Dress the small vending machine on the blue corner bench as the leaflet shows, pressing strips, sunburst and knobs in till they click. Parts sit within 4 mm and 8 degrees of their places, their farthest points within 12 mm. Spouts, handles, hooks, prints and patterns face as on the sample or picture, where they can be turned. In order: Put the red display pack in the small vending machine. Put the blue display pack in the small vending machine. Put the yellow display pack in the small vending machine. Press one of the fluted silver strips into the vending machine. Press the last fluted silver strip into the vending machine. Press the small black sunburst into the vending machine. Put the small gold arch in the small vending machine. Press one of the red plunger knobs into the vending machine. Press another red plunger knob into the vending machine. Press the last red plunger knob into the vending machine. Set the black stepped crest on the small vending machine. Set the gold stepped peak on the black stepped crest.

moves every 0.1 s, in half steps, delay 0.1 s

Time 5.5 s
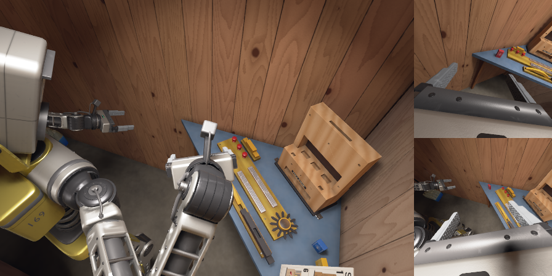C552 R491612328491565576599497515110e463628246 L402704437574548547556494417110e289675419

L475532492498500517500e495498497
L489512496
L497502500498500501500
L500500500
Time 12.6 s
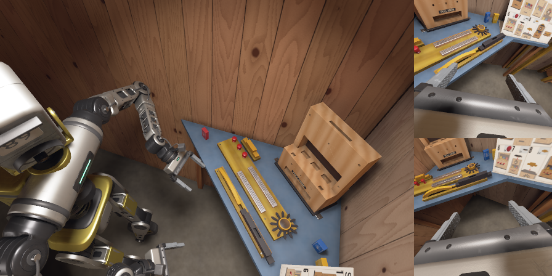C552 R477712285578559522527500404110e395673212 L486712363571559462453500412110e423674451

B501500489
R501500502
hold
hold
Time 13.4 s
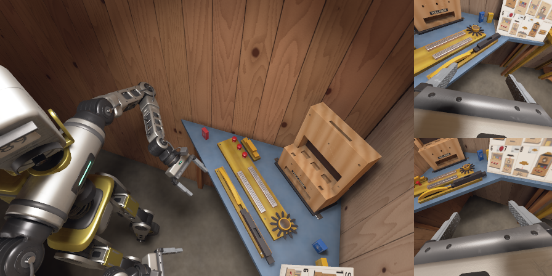C552 R476712283578559520525500403110e393674212 L487712360570559460450500413110e425674450

B538500500
B548500500
B556500500
B562500500
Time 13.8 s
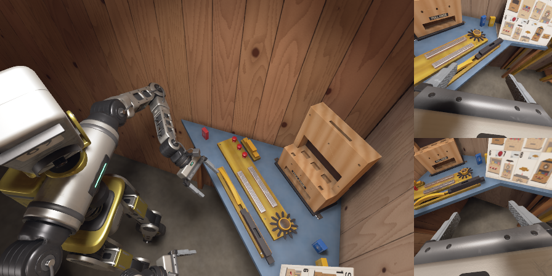C552 R490712281578559520525500403110e407674210 L501712358570559460450500413110e439674448

B565500500
B564500500
B560500500
B553500500
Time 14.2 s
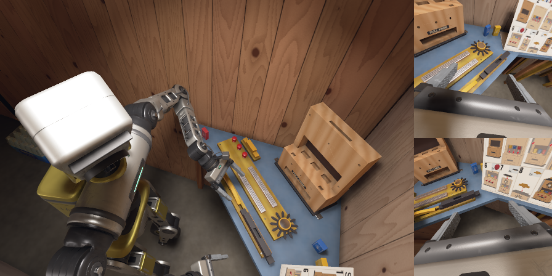C552 R521712277578559520525500403110e440674206 L531712354570559460450500413110e472674444

B543500500
B532500500
B519500500
B508500502
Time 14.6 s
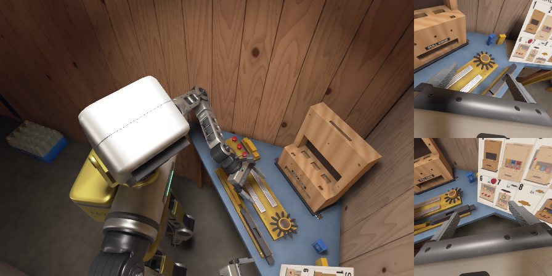C552 R537712275578559520525500403110e453674204 L547712352570559460450500413110e485674442

B503500509
B506500522
R501500502 B512500536
B518501549
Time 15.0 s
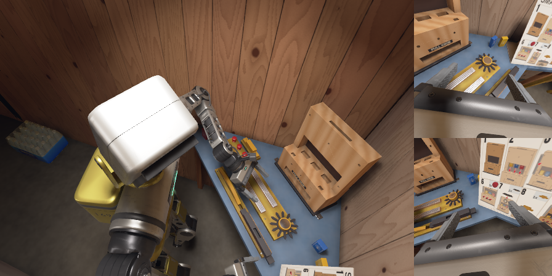C552 R541712277578559522527500404110e460674204 L549712354571558462453500412110e485674443

L501500502 B522501559
R501500502 L500500503 B525502567
B526502573
B527502576
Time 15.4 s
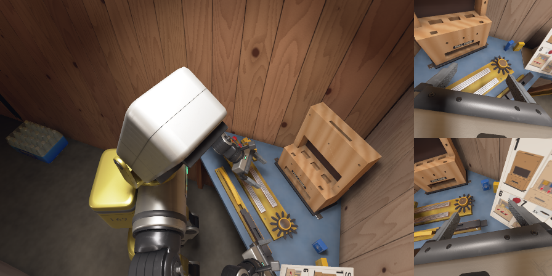C552 R556712293573559535543500410110e489674208 L552712371577559474468500405110e473674448

B527502577
B526502574
B524501569
B521501561
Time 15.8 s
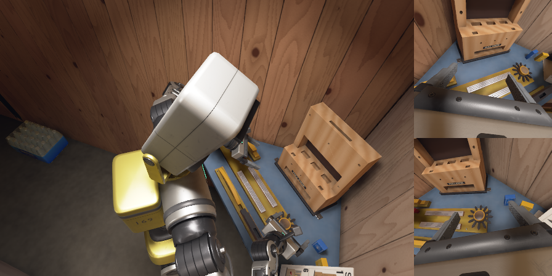C552 R574712322562559552564500423110e533674224 L550712396581559494493500400110e453674451

B518501551
B514501539
B509500526
B504500512
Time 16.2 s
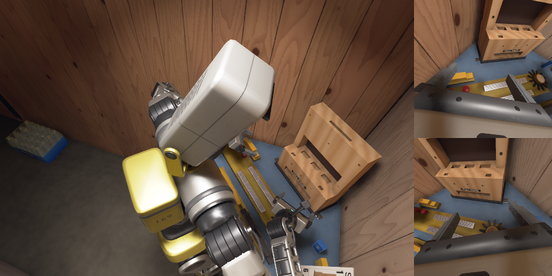C552 R580712340554559560574500433110e551674236 L546712410581559505507500400110e444674450

R499500496 L500500497
hold
hold
hold
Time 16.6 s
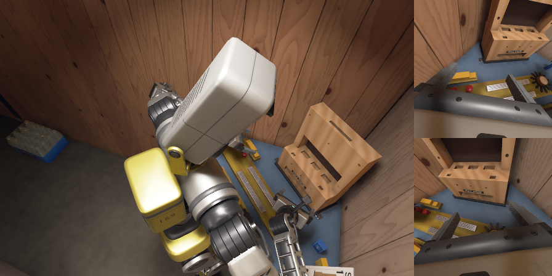C552 R581712341554559561575500434110e552673236 L546712411581559506508500400110e444674450

L491504508500498500500
L476510518500494500500
L459520532500490497500
L445530543501486494460
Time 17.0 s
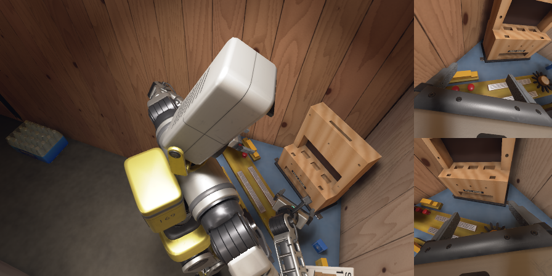C552 R581712341554559561575500434110e552673235 L543714413581558508511500401110e439670451

L431538557502480493460
L420538564505476493460
L414536566503472495500
L413530564502468496500
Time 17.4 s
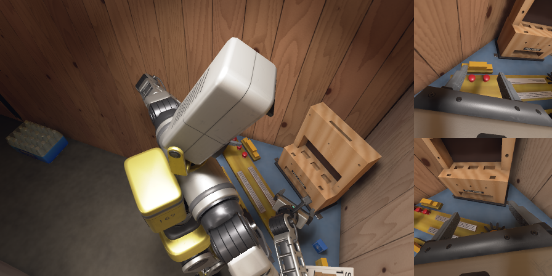C552 R581712341554559561575500434110e552673236 L530720423581555520523501403058e431662451

L410528564500468500500
L409530562498472501500
L409532560498476501500
L412534557498480501500
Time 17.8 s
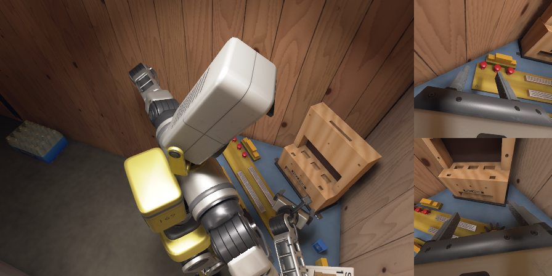C552 R581712341554559561575500434110e552673236 L508728438575554538545500411058e428647453

L423530551498484501500
L436526542498488501500
L455522530498492501500
L470516520
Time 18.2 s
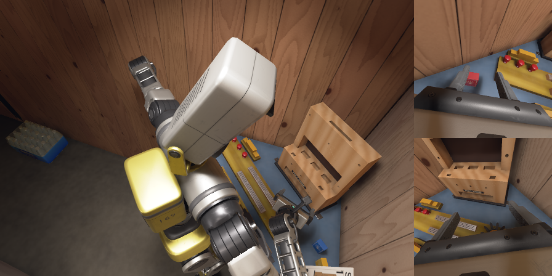C552 R581712341554559561575500434110e552673236 L494733448571555544553500415058e429643454

L485508510
hold
L500500500
L500500500500498500500
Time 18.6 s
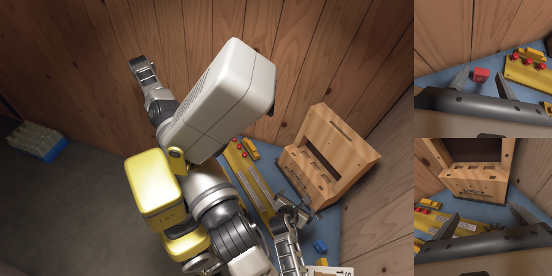C552 R581712341554559561575500434110e552673236 L490735450570556545555500416058e429642454

hold
hold
L504508502
L509516505
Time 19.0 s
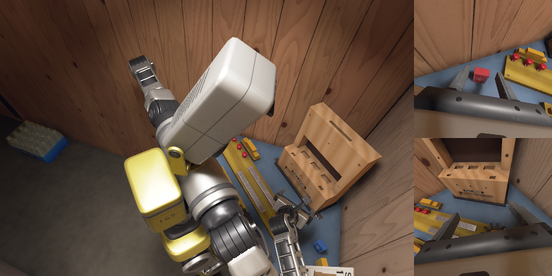C552 R581712341554559561575500434110e552673236 L490736450569556546555500417058e428643454

L512524508
L513530510
L513532510
L515530508498500501500
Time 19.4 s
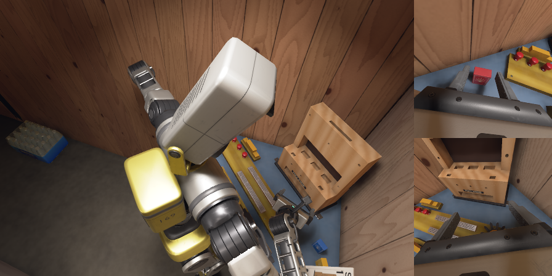C552 R581712341554559561575500434110e552673236 L493742452569555546555500417058e427650452

L512524508
L507518505500500500479
L503510503
L501504502
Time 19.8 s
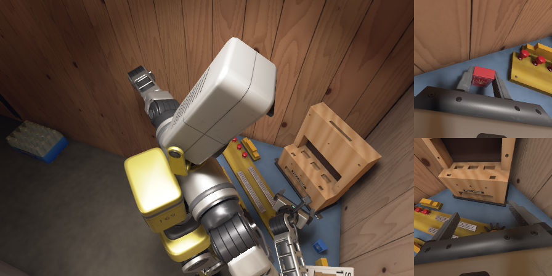C552 R581712341554559561575500434110e552673236 L495745454569555546555500417039e426653451

L500504500
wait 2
L500488500
L502472499
L512452493
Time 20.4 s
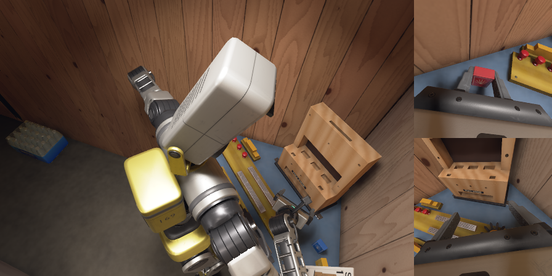C552 R581712341554559561575500434110e552674236 L495745453569556546555500417040e426653451

L527440483
L551436471
L571442460500502500500
L583450450
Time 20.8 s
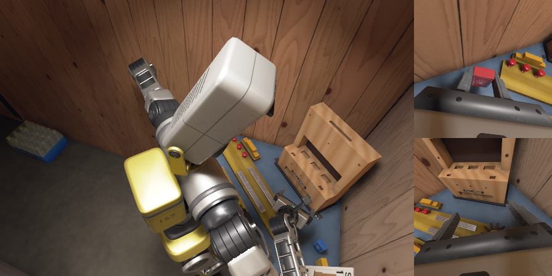C552 R581712341554559561575500434110e552674236 L503732449569556546555500417040e428647453

L589458447
L592464445500502500500
L592466445
L591466443500504500500
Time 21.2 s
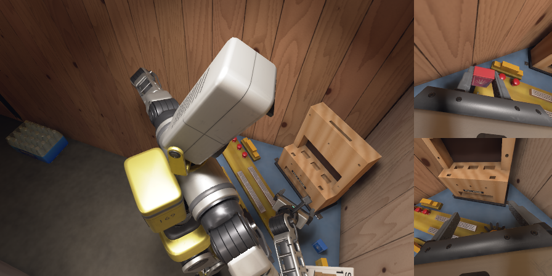C552 R581712341554559561575500434110e552673236 L519724439569556545555500416040e429659451

L592466442
L592468442500504500500
L589468442500504500500
L588466440500504500500
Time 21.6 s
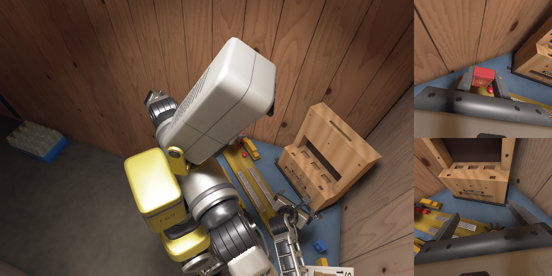C552 R581712341554559561575500434110e552673236 L541716426570556543553499415040e445687441

L589464442500504500500
L590464439500506500500
L588466437
L588468437500506500500
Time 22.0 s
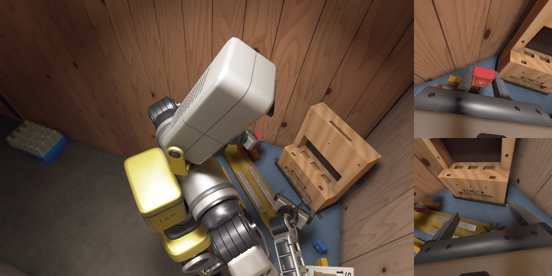C552 R581712341554559561575500434110e552674236 L557709414571557542550500414040e463696434

L588468437502506499500
L587472436500506497500
L586478434499506498500
L589484434500506500500
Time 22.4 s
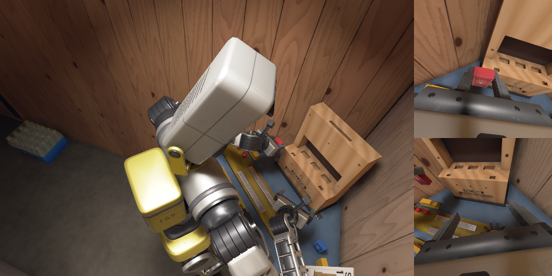C552 R581712341554559561575500434110e552674236 L579702399573556539547500412040e490698421

L590490433500506500500
L589496432499506498500
L589502432499506498500
L587510433
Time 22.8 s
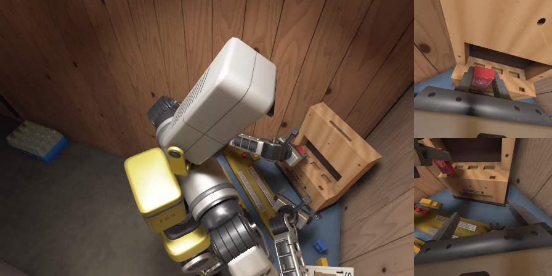C552 R581712341554559561575500434110e552674236 L595701387574556536544500410040e503695411

L586516434502504499500
L576518442
L564518452499502498500
L546516467
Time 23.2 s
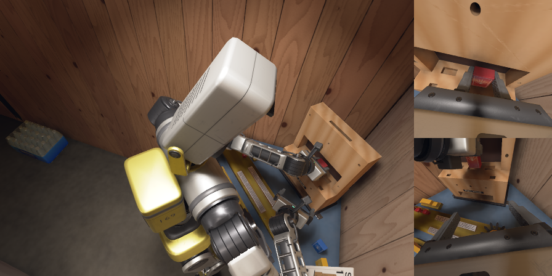C552 R581712341554559561575500434110e552674236 L615703372576555535541501409040e518686394

L529512479499502498500
L515506490
hold
hold
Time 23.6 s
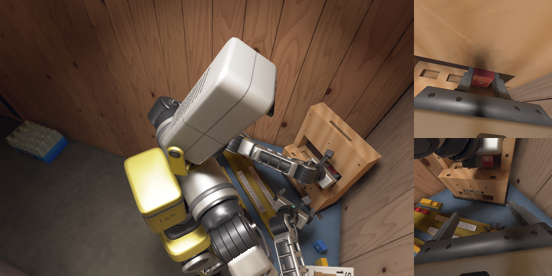C552 R581712341554559561575500434110e552674236 L620705367576555534541500409040e520684390

L498502501
hold
hold
L501502502
L501508502498500501500
